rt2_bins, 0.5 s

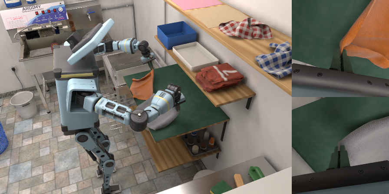R 577 -272 997, 24 16 -96, -97 -1 -24, 3. L 574 270 998, 24 -17 -96, -97 0 -25, 4. Base. Camera 70 -1358 2092, 20 75 -64, 95 -30 -5

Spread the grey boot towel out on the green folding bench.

0 154 128 119 125 121 128 254 154 128 118 130 120 128 255 128 128 128
